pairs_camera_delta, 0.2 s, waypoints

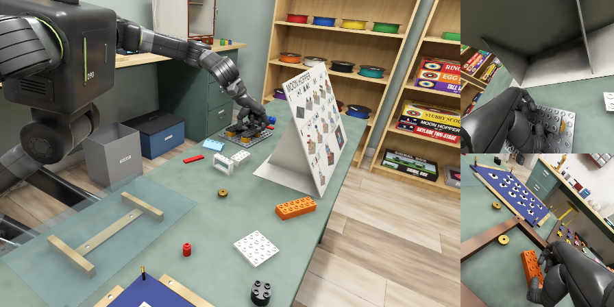R -441 298 210, -7 87 48, 92 24 -30, 15, tips 17 25 107, 18 67 108, 6 43 68, -10 40 61, -21 40 55. L 75 -75 935, -7 88 48, -99 -3 -10, 16, tips 17 -25 106, 18 -67 107, 6 -45 64, -10 -42 58, -22 -41 53. Base. Camera 1173, 8 -87 -49

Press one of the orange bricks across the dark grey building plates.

R: position x=+1 y=+1 z=+0 rotation rx=+0.0 ry=-0.1 rz=+0.1 grip=-15 thumb thumb_x=+0 thumb_y=+2 thumb_z=-1 index index_x=+0 index_y=-5 index_z=-1 middle middle_x=+0 middle_y=+0 middle_z=-2 ring ring_x=+0 ring_y=+1 ring_z=-2 little little_x=+0 little_y=+0 little_z=-2 | L: position x=-1 y=+14 z=+7 rotation rx=+0.2 ry=-0.2 rz=+0.4 grip=-15 thumb thumb_x=+1 thumb_y=-2 thumb_z=-1 index index_x=+1 index_y=+5 index_z=-1 middle middle_x=+0 middle_y=+0 middle_z=+0 ring ring_x=+0 ring_y=+0 ring_z=+0 little little_x=+0 little_y=+0 little_z=+0 | base forward=+0 left=+0 turn_left=+0.0
